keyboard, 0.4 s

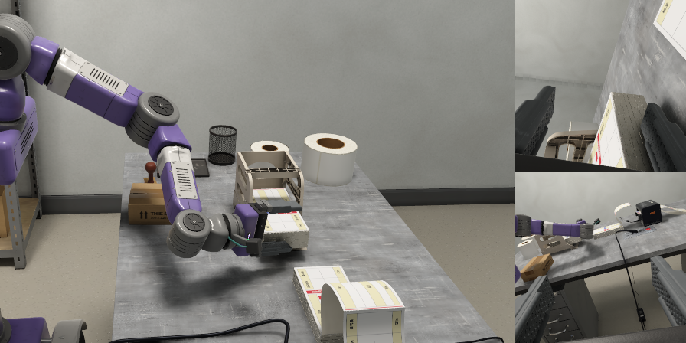R -700 425 656, 98 7 21, 20 11 -97, 94. L 109 584 986, 88 14 46, -12 99 -7, 84. Camera 681, 3 42 90, 100 -8 0

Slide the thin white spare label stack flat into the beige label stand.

L> a6 w27
